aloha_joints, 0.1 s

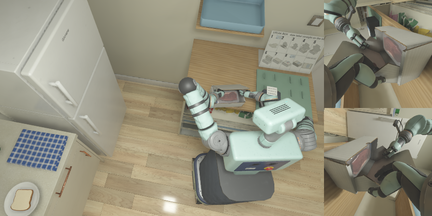R joints 35 42 -35 133 48 -69 -12, 459 -72 1017, 81 1 -59, 5 100 8, 32, tips 13 17 104, 18 62 105, 3 61 105. L joints 120 54 -141 131 -15 -54 95, 473 107 1008, 82 0 -58, -5 100 -6, 0, tips 11 -26 103, 17 -35 103, 4 -43 101. Torso joints 279. Base. Camera -258 495 2250, 44 0 -90, -3 -100 -1
[2.101, 0.949, -2.458, 2.290, -0.257, -0.934, 1.661, 0.01, 0.011, -0.026, 0.103, 0.017, -0.035, 0.103, 0.004, -0.043, 0.101, 0.607, 0.741, -0.611, 2.318, 0.842, -1.209, -0.217, 0.40, 0.013, 0.017, 0.104, 0.018, 0.062, 0.105, 0.003, 0.061, 0.105, 0.279, 0.000, 0.000, 0.000]

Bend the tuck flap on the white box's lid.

[2.098, 0.942, -2.458, 2.279, -0.263, -0.927, 1.661, 0.00, 0.016, -0.049, 0.094, 0.014, -0.017, 0.091, 0.004, -0.043, 0.101, 0.622, 0.807, -0.564, 2.383, 0.969, -1.274, -0.138, 0.40, 0.013, 0.016, 0.105, 0.018, 0.062, 0.105, 0.003, 0.061, 0.105, 0.279, 0.000, 0.000, 0.000]
